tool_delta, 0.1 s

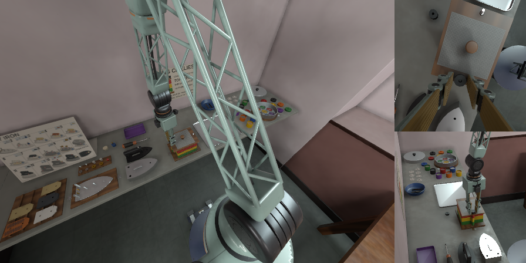R -176 696 534, 0 100 0, 61 0 -80, 36. Base. Head -28 49. Camera 838, 0 75 66, 100 0 0

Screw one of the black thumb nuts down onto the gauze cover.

R500500500500500460500 E501499
